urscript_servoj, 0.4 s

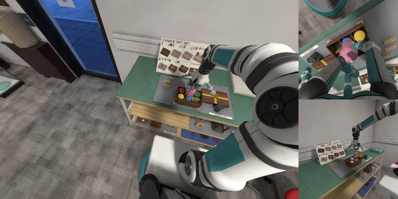R joints -5 4 112 1 64 -1, 505 40 183, 0 1 -100, 99 10 0, 101, tips 0 28 106, 28 -11 147, 69 95 129, -18 23 147, -112 -36 129. Torso joints 563. Base. Camera 10 206 697, 54 15 -83, 27 -96 0
servoj([-0.0816, 0.0751, 1.9531, 0.0109, 1.1116, -0.0244])
rq_move(92)
set_thumb([0.000, 0.028, 0.106])
set_index([0.028, -0.011, 0.147])
set_middle([0.069, 0.095, 0.129])
set_ring([-0.018, 0.023, 0.147])
set_little([-0.112, -0.036, 0.129])
set_torso([0.563])
set_base([0.000, 0.000, 0.0000])

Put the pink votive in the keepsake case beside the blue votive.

servoj([0.0657, 0.1120, 1.9821, 0.0101, 1.0483, -0.2143])
rq_move(116)
set_index([0.017, -0.005, 0.142])
set_ring([-0.010, 0.015, 0.143])
set_little([-0.111, -0.036, 0.129])
